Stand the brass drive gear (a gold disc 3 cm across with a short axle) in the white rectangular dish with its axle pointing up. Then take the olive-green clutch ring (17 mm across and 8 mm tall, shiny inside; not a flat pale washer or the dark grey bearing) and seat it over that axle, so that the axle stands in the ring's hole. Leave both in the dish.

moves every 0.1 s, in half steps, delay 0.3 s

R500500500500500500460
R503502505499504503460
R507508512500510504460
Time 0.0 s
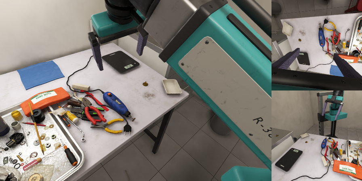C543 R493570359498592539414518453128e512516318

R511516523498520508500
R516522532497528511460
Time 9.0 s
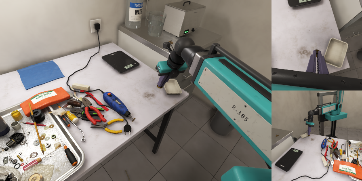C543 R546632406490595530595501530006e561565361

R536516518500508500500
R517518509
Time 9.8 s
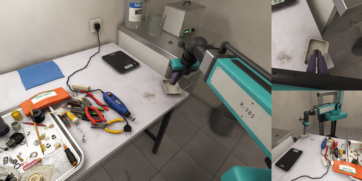C543 R563635415494595531598500519006e572568369

R500534500500502500500
R500532500
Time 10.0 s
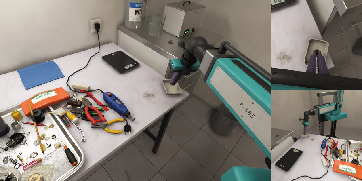C543 R563635415494595531598500519006e572568369

R500526500
R500518500
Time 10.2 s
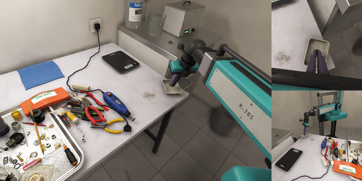C543 R563639415494595531598500519006e572570369

R500510500
R500508500
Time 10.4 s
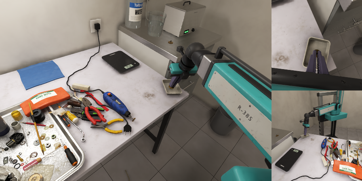C543 R563642415494595531598500518006e572573369

hold
hold
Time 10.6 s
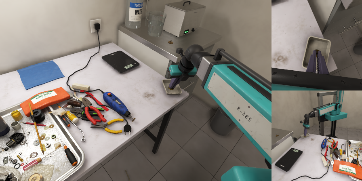C543 R563643415494595532598500518006e572575369

hold
R499500498500500500519
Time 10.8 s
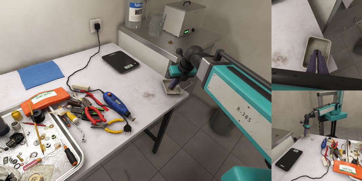C543 R563644415494595532598500518006e572575369

hold
hold
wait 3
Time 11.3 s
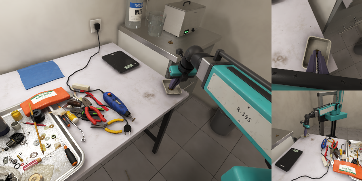C543 R563644415494595532598500518006e572576369

hold
hold
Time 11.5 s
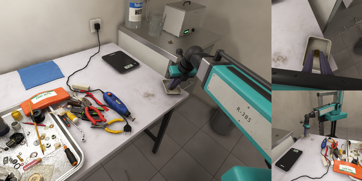C543 R563644415494595532598500518025e572576369

R500482500
R497464499
R487442494500496500500
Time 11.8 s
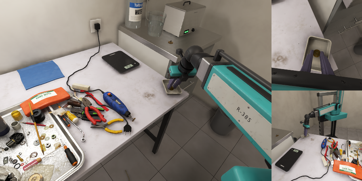C543 R563644415494595532598500518025e572576369

R473430486500494500500
R450436469500490500500
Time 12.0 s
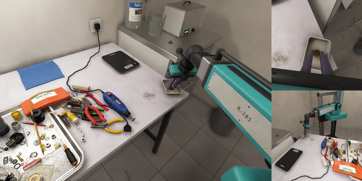C543 R563642415494595532598500518025e572575369

R425452455500486500500
R411472446500482500500
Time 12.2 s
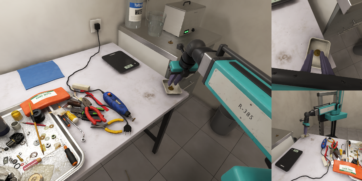C543 R561635414494595532598500520025e571570368

R404486442500480500500
R402496443500480500500
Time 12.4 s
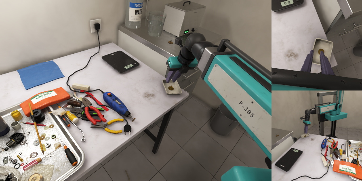C543 R556629411492595531597500524025e568564366

R400500447500480500500
R399500450499480503500
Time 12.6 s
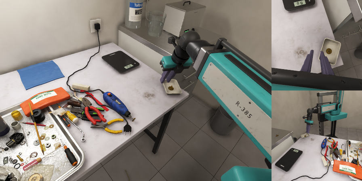C543 R546626405491595531595500530025e562561361

R399500450499480503500
R400500447498480501500
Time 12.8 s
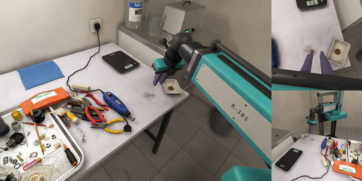C543 R536626399489595530593499537025e555561356

R402500443498480501500
R405500440500480500500
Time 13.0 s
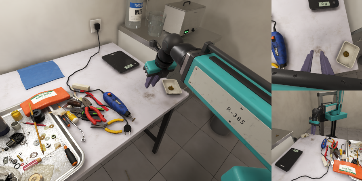C543 R525626394486595529590500543025e547561352

R407500436501480502500
R408500433499480503500
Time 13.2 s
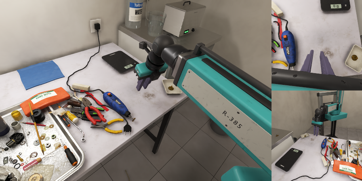C543 R514626388485595528587499550025e540561348

R410500432498480501500
R409500435498480501500
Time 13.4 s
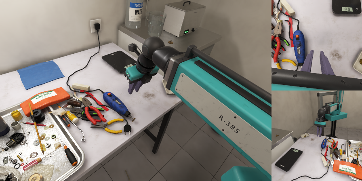C543 R505626382483595527583499556025e533561344

R406500439498480501500
R404500442498480501500
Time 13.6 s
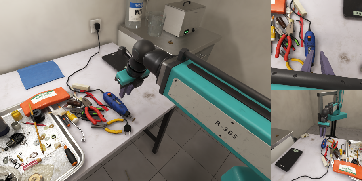C543 R495626374480595526579500561025e527561338

R403500441500480500500
R405500440501480502500
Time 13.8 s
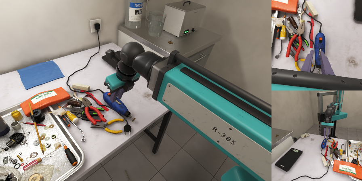C543 R485626368479595524574499567025e520561334

R405500440499482503500
R404500442498482501500
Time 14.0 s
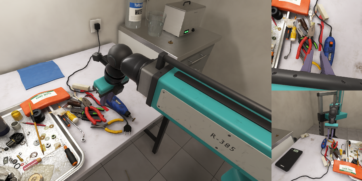C543 R475626362477595522569499572025e512561330

R403500441498480501500
R405500440498480501500
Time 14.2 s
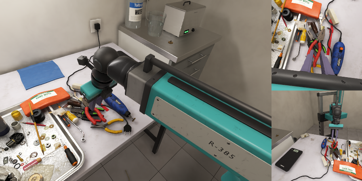C543 R465626355476595521564499577025e504561326

R407500440499480503500
R411504446501480502500
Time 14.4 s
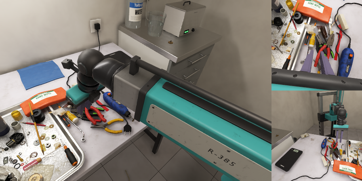C543 R455626349475595519559499581025e496561323

R417508449500482500500
R435518459498486501500
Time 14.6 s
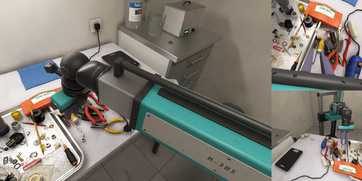C543 R445626343473595517553500585025e488561319

R452528470498490501500
R474532483
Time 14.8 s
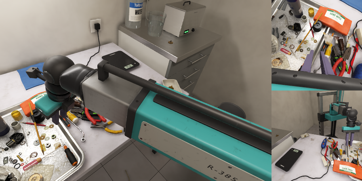C543 R436627337472595516547499588025e480561316

R489526493
R500516500
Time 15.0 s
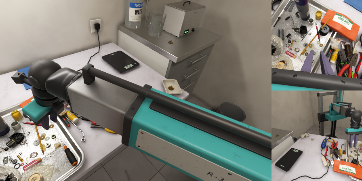C543 R430629333471595514543500590025e473562313

hold
hold
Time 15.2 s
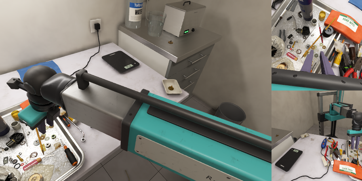C543 R427633331471595513542500591025e471565312

hold
R504514500
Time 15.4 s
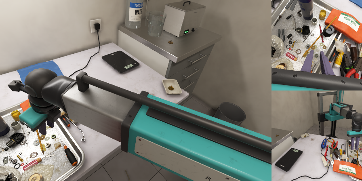C543 R427634332471595513542500591025e471567312

R509530499
R509542499
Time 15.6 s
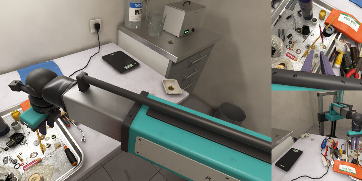C543 R427634332471595513542500591025e471567312

R507544500
R503534501
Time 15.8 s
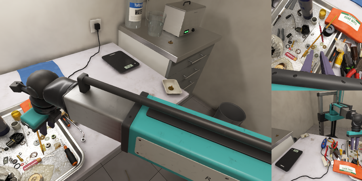C543 R428636331471595513542500591025e471568312

R500524500
R500516500
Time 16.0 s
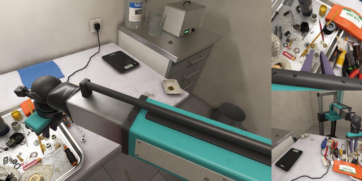C543 R429640331471595513542500591025e472572312

R500510500
hold
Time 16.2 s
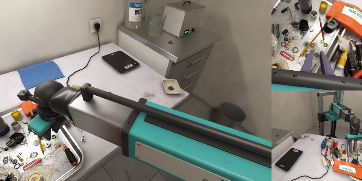C543 R429644332471595513542500591025e472575312

hold
hold
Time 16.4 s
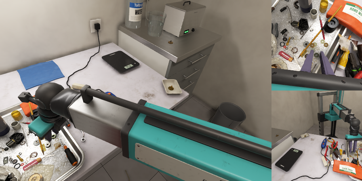C543 R429645332471595513542500591025e472577312

R500500500500500500475
hold
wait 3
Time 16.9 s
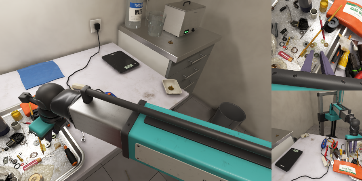C543 R429645332471595513542500591025e472577312

hold
hold
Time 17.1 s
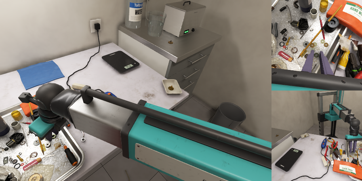C543 R429646332471595513542500591016e472577312

hold
R500484500
R503464501
R510440506
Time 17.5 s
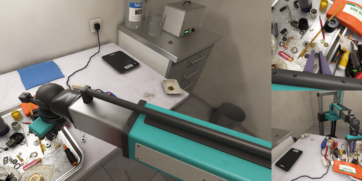C543 R429646332471595513542500591015e472577312

R520428514500504500500
R545432529500510500500
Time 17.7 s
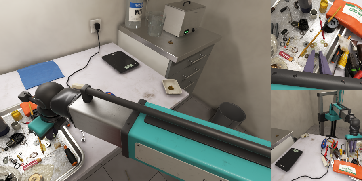C543 R429643332471595513542500591015e472576312

R570446545500514500500
R586466556500518500500
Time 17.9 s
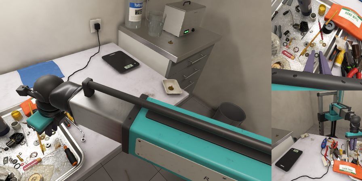C543 R431637332471595513542500591015e473571312

R591482561500520500500
R594494561502520499500
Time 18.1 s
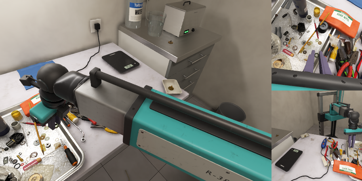C543 R436630336471595515546500589015e477565314

R595498560502520499500
R595500560502520499500
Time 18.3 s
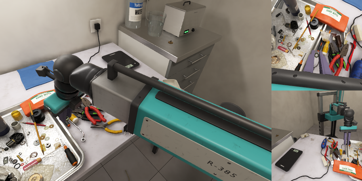C543 R445627342472595516551501586015e485562317

R594500561499520498500
R594500561499520498500
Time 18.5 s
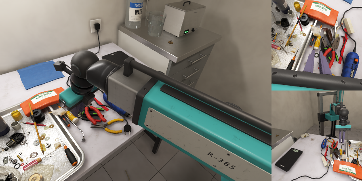C543 R455626348473594519557500582015e493561321

R594500561502520499500
R594500559502518499500
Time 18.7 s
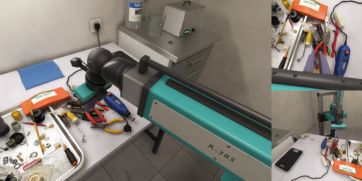C543 R465626355474594520563500578015e501561324

R594500561501518497500
R593500564501520497500
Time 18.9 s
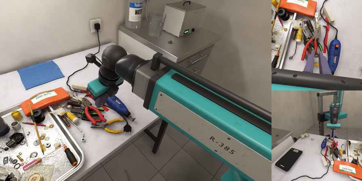C543 R475626361476595522569501573015e509561329

R591500565502520499500
R589500566500520500500
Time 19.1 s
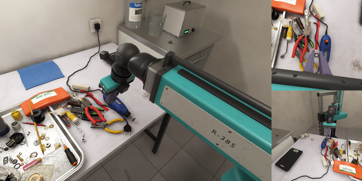C543 R485626367477595523573501568015e517561332

R589500566500520500500
R593500564502520499500
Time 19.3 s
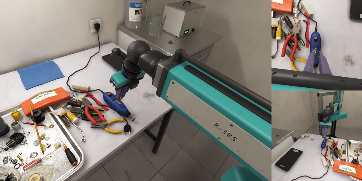C543 R495626374480595525578500563015e523561337

R595500560502520499500
R597500555501520497500
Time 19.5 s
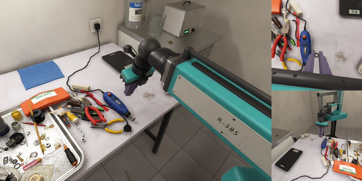C543 R504626381481595526582501557015e530561341

R598500554501520497500
R598500554501520497500
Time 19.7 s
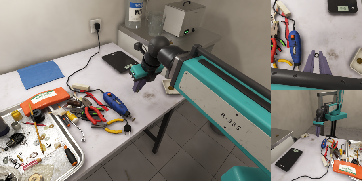C543 R514626388483594528586501551015e537561346

R598500557500520500500
R594502559500520500500
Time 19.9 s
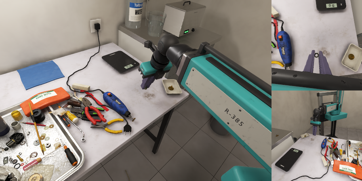C543 R524626394485595529589500545015e544561350

R593504560502520499500
R589508557501518497500
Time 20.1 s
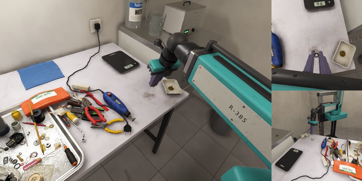C543 R535626399487595530592500538015e551561354

R583516551499518498500
R568528541500514500500
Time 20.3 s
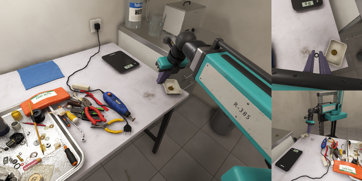C543 R544627405489595530595501532015e558561359

R549536532502510499500
R526536517502506499500
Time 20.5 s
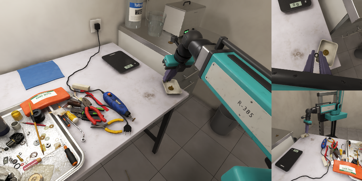C543 R554628411491595531597500526015e564562364

R511534507
R503524501
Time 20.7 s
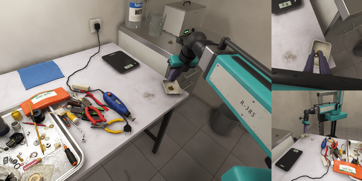C543 R560631415492595531598501521015e570564369

R500514500
R500506500
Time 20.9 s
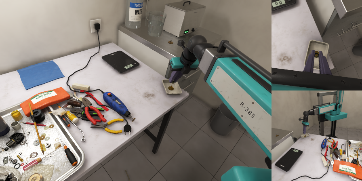C543 R563635417493595532598501519015e572567370

R498502501
hold
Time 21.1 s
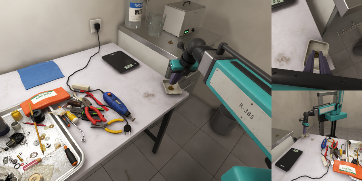C543 R563637417493595532598500519015e572570370

hold
hold
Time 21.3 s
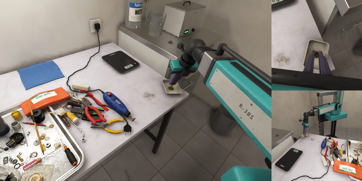C543 R563638417494595532598500519015e572570370

R500502500
R500506500
R499508498
R499508498
